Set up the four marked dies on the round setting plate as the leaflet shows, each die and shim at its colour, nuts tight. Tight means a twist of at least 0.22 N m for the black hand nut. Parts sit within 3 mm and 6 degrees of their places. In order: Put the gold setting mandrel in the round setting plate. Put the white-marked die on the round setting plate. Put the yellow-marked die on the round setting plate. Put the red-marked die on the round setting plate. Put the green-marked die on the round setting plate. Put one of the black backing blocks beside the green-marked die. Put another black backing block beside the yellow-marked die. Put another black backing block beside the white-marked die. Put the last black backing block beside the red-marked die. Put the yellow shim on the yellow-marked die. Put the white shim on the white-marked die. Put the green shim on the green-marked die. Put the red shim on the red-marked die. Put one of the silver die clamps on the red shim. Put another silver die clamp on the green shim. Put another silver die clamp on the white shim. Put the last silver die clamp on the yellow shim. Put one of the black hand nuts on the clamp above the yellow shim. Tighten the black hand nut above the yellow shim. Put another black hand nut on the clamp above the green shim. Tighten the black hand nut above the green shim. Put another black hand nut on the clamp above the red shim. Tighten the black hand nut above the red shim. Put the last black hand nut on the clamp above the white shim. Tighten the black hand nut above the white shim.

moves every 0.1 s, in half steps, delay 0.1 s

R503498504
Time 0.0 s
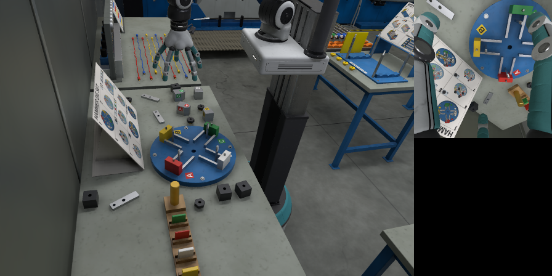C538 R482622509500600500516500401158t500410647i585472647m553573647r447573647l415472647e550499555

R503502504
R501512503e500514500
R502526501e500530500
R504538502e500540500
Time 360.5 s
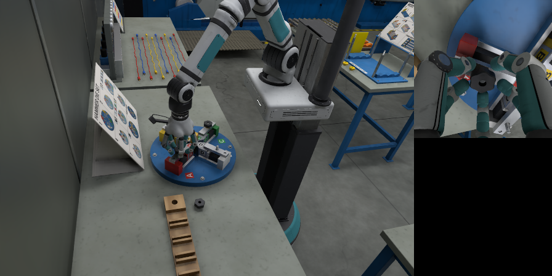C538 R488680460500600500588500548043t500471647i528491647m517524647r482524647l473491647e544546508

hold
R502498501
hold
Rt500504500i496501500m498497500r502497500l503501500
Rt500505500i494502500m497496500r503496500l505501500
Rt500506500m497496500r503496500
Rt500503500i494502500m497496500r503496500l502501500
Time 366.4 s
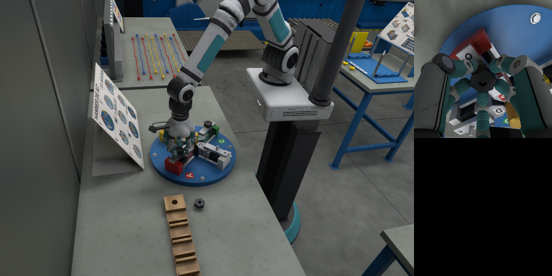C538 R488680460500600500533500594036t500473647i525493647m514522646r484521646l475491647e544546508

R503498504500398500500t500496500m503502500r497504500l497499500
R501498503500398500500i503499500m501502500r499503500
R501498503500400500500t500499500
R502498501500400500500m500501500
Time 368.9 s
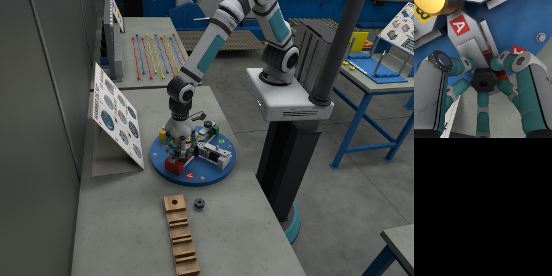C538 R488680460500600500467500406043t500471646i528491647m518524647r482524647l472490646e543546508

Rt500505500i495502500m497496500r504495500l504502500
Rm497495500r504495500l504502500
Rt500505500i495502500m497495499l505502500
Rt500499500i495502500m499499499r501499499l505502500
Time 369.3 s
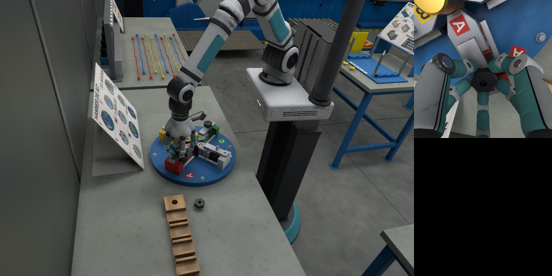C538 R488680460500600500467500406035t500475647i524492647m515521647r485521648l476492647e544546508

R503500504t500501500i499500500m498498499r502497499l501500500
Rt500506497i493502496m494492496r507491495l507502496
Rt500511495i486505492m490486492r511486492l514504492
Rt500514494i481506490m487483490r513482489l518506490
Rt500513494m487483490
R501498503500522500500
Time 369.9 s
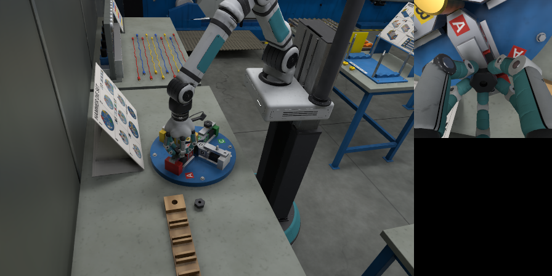C538 R488680460500600500467500406032t500477646i523493646m515520647r485519647l478493646e543546508

R501498503500562500500l517505491
R501498503500592500500r513483489
R501498503500600500500
R501498503500602500500
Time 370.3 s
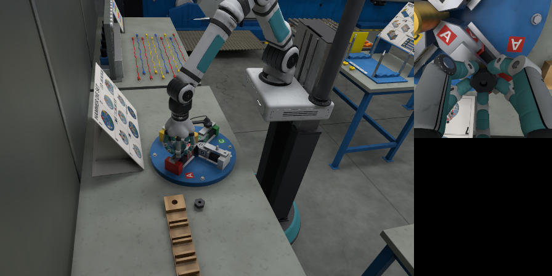C538 R488680460500600500426500433032t500476646i523493646m515519647r486519647l478493646e543546508

R501498503500602500500
R501498503500602500500
R501498503500602500500
R501498503502600501500
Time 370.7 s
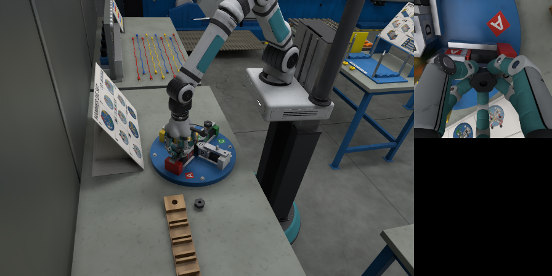C538 R488680460501600500400501503032t500476646i523492646m515519647r486519647l478493646e543546508

R501498503502600501500
R503498504499602502500
R503498504499602502500i483507491m486485490l516505492
R501498503500602500500
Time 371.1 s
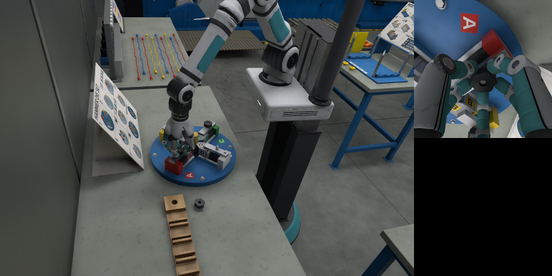C538 R488680460500600500430500571032t500476646i522491647m516518647r487519647l478493646e543546508

R501498503500602500500
R501498503500602500500i484510491m483487490r510482490l517501492
R503498504500602500500i485513491m482489490r508481490l518499492
R503498504500580500500i487515491m480491489r505480490l519496491
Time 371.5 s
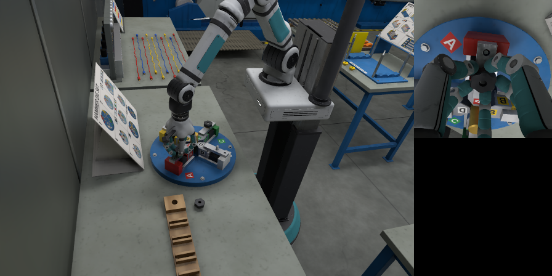C538 R488680460500600500498500600031t500476646i520487646m518515647r490521647l476497646e543546508

R501498503500540500500t500513493i488517491m478492489r503479490l520493491
Ri489520491r501478490l520490492
R501498503500498500500i489521491m480491490r500477490l520489492
hold
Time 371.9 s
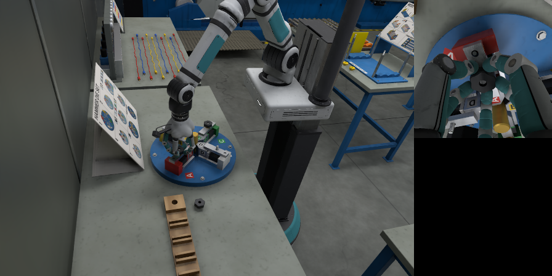C538 R488680460500600500522500598031t500476646i520486646m516517646r492521646l476498646e543546508

Ri489521491r499477490
hold
hold
R504496502t500510495i489511493m489490493r504483492l514501493
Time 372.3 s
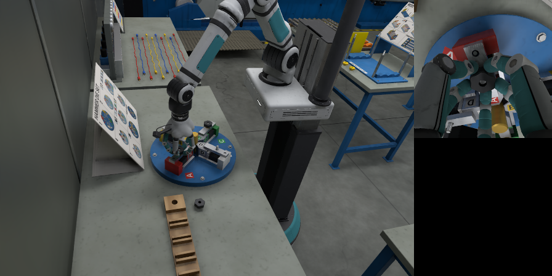C538 R488680460500600500520500598031t500476646i521489646m514519646r490521647l479488646e543546508

Rt500503499i497504498m496497498r501494498l504504498
Rt500499500i500499500m501500500r500499500l499503500
R503494504r499500500l498503500
R503478504t500499500i501500500m499501500l498503500
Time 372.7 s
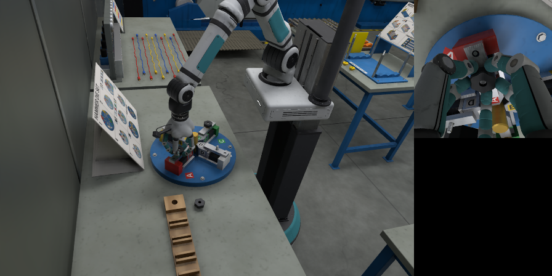C538 R488680460500600500521500598034t500474647i522487646m516519647r490523647l478489647e543546508

R503460499500498500500t500499500m499501500r499500500l498503500
R510454482500474500500t500497499i502500499m501502499r498502499l496502499
R518462462500448500500t500498500i503501500m502503500r496503500l497500500
R527492446500426500500i504502500r495502500
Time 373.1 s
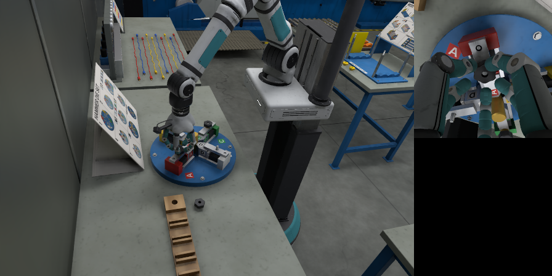C538 R489673457500600500508500600037t500472646i523487646m516521646r489523647l474492646e547544509

R532520438500412500500i503503500m501502500r496500500
R532534433500408500500i502503500r497499500
R533534431498406499500
R532532433498406499500
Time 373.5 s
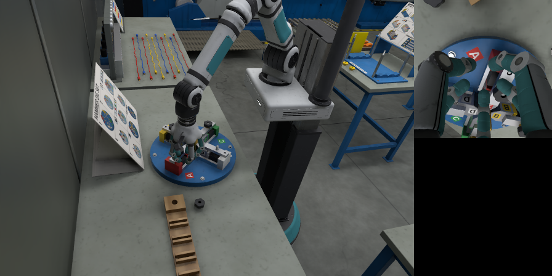C538 R496677443500600501446499584041t500472647i527490646m517523646r484524647l473492646e547549500

R532530433497406501500
R532532433497406501500
R532532433500408500500
R531530439500414500500
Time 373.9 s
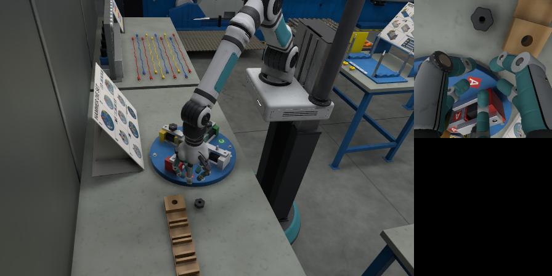C538 R503685428500600500404500528041t500472647i527491646m517523646r483523647l473492646e548556490

R527526446498424499500
R521518461498442499500
R513510475498462499500
R508504489497480501500
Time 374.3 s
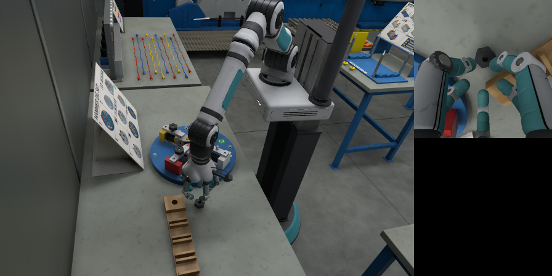C538 R508690417500600501403500477041t500472647i527491646m517523646r483523647l473492646e549562484

hold
R501498503500500500500
hold
hold
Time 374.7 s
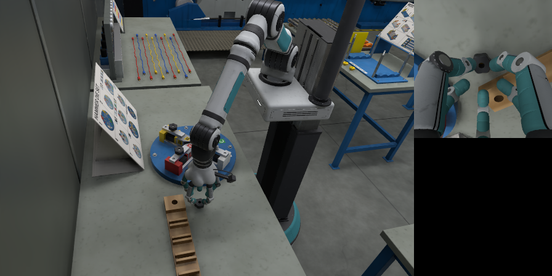C538 R508691416500600500404500472041t500472647i527491646m517523646r483523647l473492646e549562483

R504512505500498500500
R507528504
R507536504500498500500
R504536502
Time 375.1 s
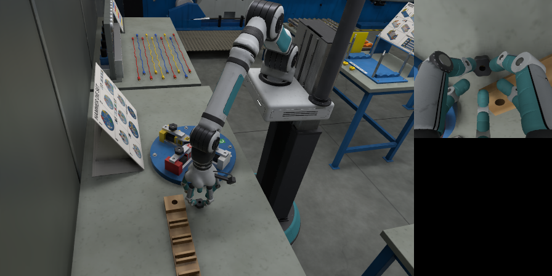C538 R509695416500600500404500471041t500472647i527491646m517523646r483523647l473492646e548565482

R503530504
R503522504
R501510503
hold
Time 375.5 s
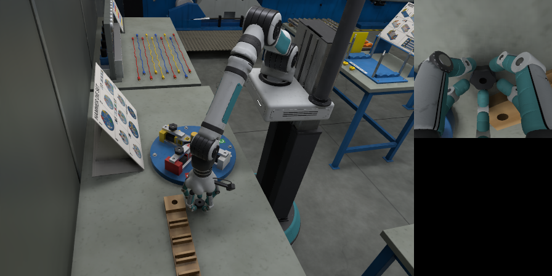C538 R509701417500600500404500471041t500472647i527491646m517523646r483523647l473492646e547568480

hold
hold
Rt500504500i498501500m498498500r502497500l503501500
Rt500505500i496502500m497496500r503496500l505501500
R502498501t500505500r503495500
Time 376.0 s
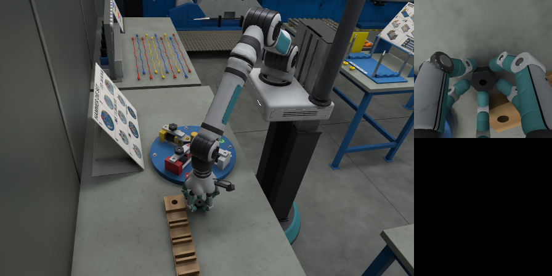C538 R509701417500600500404500471037t500474647i525492646m516522647r485522647l475492647e547568480

Rt500501500i496501500m499498500r503495500l505501500
Rt500503499i497501499m498497499r502496498l503501499
Rt500508496i491503495m493491495r507491494l510503495
Rt500513494i485505492m490486492r510487491l515505492
Rt500510495i488504494m492489493r508489493l512504493
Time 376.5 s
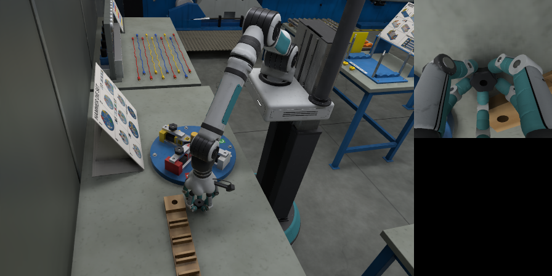C538 R509701416500600500404500471033t500476647i523492646m515520647r486520647l478493646e547568480

R503486504499494502500
R504468509499488502500i488504494
R507458520500468500500t500510495i487504494m491489494r509489494l512504494
R512462536500440500500
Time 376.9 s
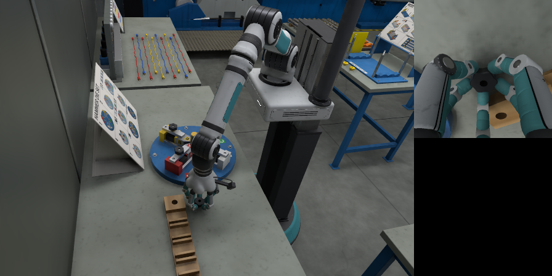C538 R510697417499600500407499464032t500476646i523493646m515520646r486519646l478493646e548564483

R515468547500418500500t500511495i486504493m491488493r510488493l513505493
R517468552500406500500t500512494i484504492m490486491r511486491l515505492
R518466555500402500500t500513494m489485491l516505492
R518468555501402498500r511485491
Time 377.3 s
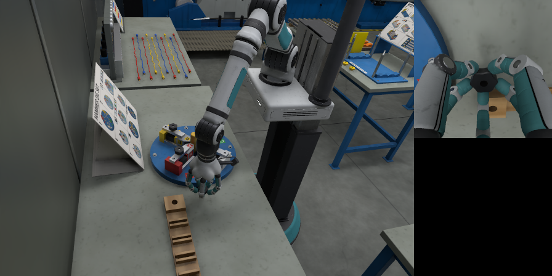C538 R512691427499600499446499416032t500476646i523492646m515520646r486520646l478493646e551554490

R518468555501402498500i483505491
R518468555502402501500r511486491
R518468555502402501500
R519468553500402500500
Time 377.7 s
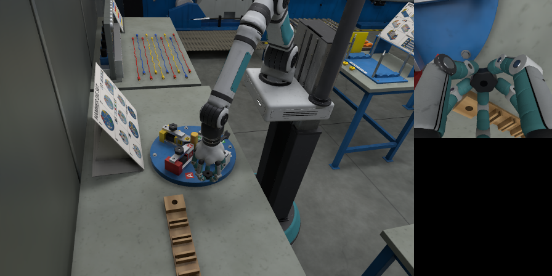C538 R516684439500600500517500401032t500477646i523492646m515520646r486519646l478493646e555546499

R519468553500402500500
R518466555500402500500
R518466555500402500500
R518468555502402501500
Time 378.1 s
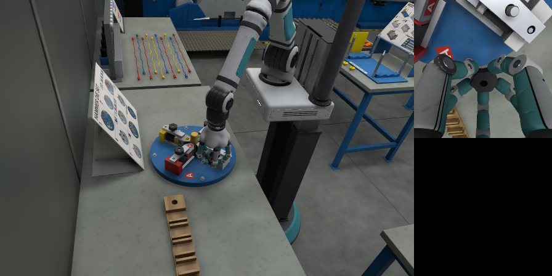C538 R519677451500600499579500438032t500477646i523492646m515520646r486519646l478493646e560538509

R518468555502402501500
R518468555500402500500
R517470552500406500500
R517474548502412501500
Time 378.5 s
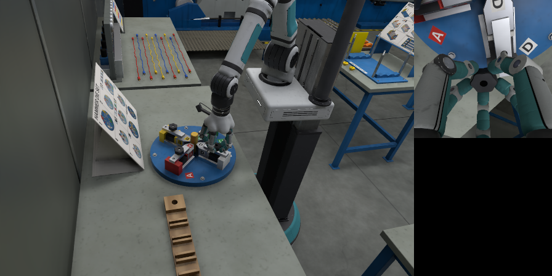C538 R523671462500600499600500507032t500477646i523492646m515520646r486519646l478493646e566533519

R513490539502430501500
R507514524501458498500
R503522511501482498500
R503514504
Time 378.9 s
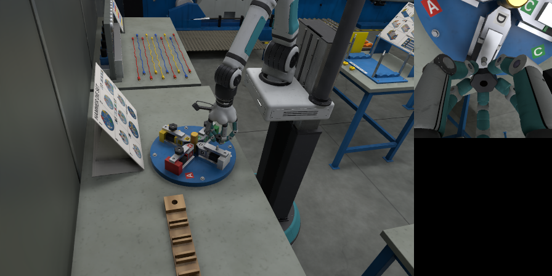C538 R525671469500600500587500549032t500477646i523492646m515520646r486519646l478493646e567532521

R503502504
R501498503500500500500
hold
hold
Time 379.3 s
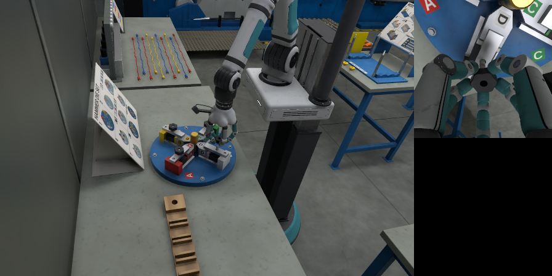C538 R525672469500600500587500550032t500477646i523492646m515520646r486519646l478493646e567532521

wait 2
R501502503m488486491r512486491l516504492
R499508502499498502500
R497510501
R497508501
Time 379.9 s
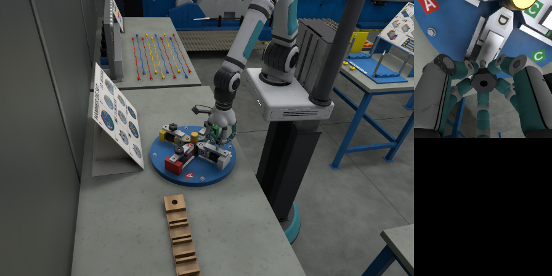C538 R525673469500600500586500550032t500477646i523493646m515520646r486519646l478493646e566532520

R499508502
R499510502
R501510503
R501510503
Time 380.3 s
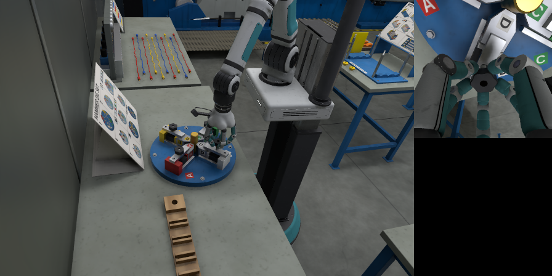C538 R524676469500600500586500550032t500477646i523493646m515520646r486519646l478493646e564533518

R501508503
R501508503
R501510503
R502510501
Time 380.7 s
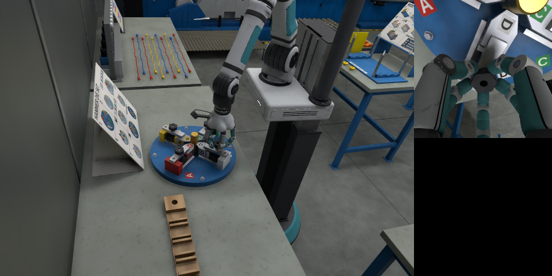C538 R524678469500600500586500550032t500477646i523493646m515520646r486519646l478493646e563534517

R502510501
R501508503
R501498503
hold
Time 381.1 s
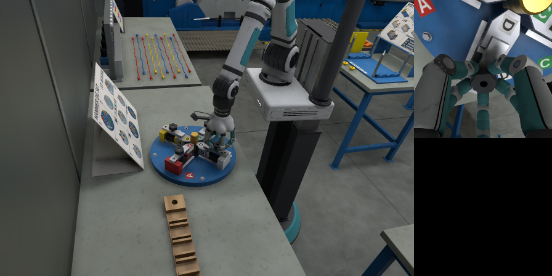C538 R524679469499600500586501550032t500477646i523493646m515520646r486519646l478493646e563534516

hold
hold
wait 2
R501498503500542500500
R501498503500586500500
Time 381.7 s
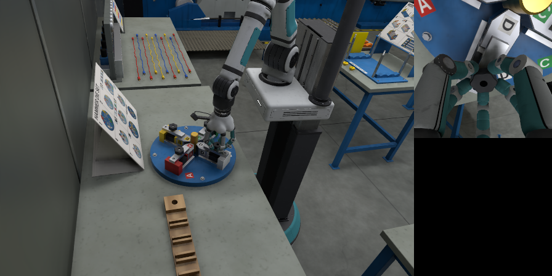C538 R524679469500600500588501547032t500477646i523493646m515520646r486519646l478493646e563534516

R501500503500602500500
R501500503500602500500
R501500503498602499500
R501500503498604499500
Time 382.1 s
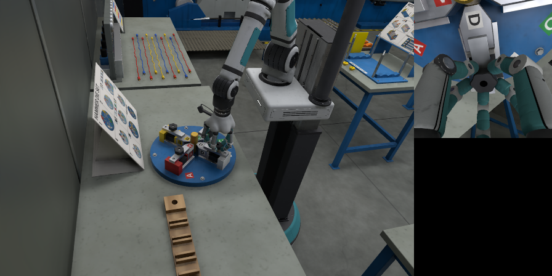C538 R524679469500600500597500474032t500477646i523492646m515520646r486520646l478493646e562534516

R502500501500604500500
R502500501500602500500
R502500501500602500500
R502500501500604500500
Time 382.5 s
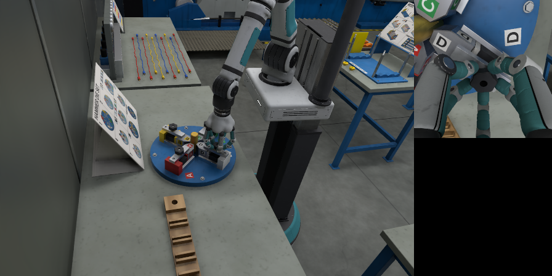C538 R524679469499600500551500414032t500476646i523492646m515520646r486520646l478493646e563534516

R502500501498604499500
R502500501498604499500
R502500501500604500500
R502500501500602500500
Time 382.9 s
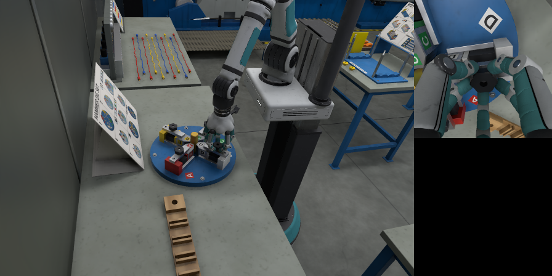C538 R524679469500600500475500403032t500476646i523492646m515520646r486520646l478493646e563534516

R502500501498602499500
R502500501498604499500
R502500501500604500500
R502500501500604500500
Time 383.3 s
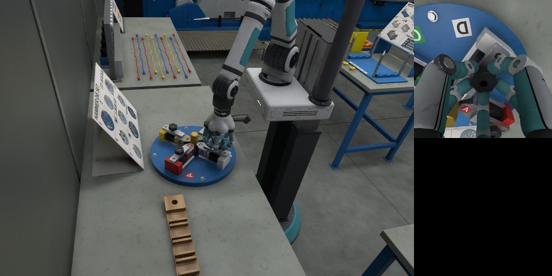C538 R524679469500600500414500448032t500477646i523492646m515520646r486520646l478493646e562534516

R500500500499604502500
R500500500499604502500
R500500500497602501500
R499500502498602499500
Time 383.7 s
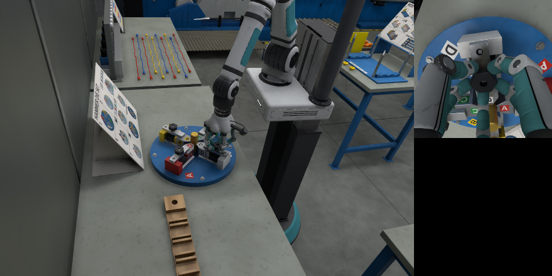C538 R524679469500600500403500523032t500477646i523492646m515520646r486520646l478493646e563534516

R499500502500604500500
R501500503500604500500
R501500503499602502500
R501500503500602500500
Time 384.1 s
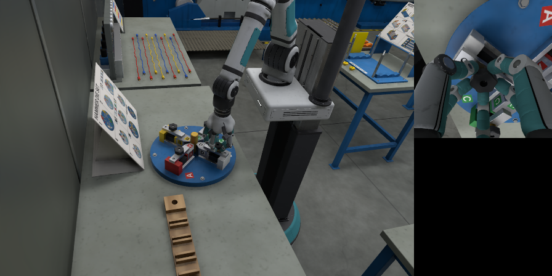C538 R524679469500600500447500585032t500476646i523492646m515520646r486520646l478493646e563534516

R501500503500604500500
R501500503500604500500
R501500503500602500500
R500500504500576500500
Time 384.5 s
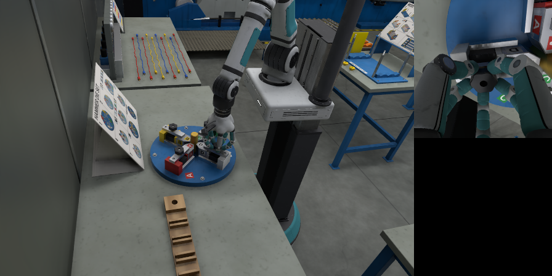C538 R524679469500600500521500598032t500476646i523492646m515520646r486520646l478493646e562535516

R500500504500534500500
R503500504500508500500
hold
Ri485505492m488488492r512487492l515503493
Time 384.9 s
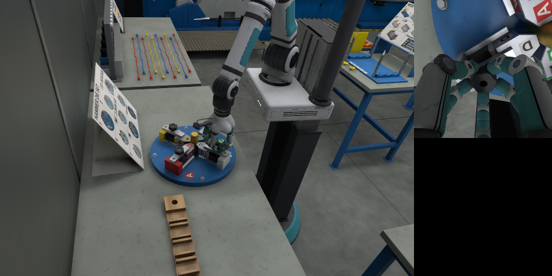C538 R524679469500600499545500589032t500476646i523492646m515520646r486520646l478493646e562534516

Rt500506498i492503497m494494497r506494497l507502497
Rt500499500i499500500m500499500r500499500l500501500
Ri501500500m501500500r500501500l499500500
Rm500501500r500501500
R501502503500472500500t500500499i501500499m500501499r500501499l500500499
R501500503500430500500t500499499m501502499r499501499l499500499
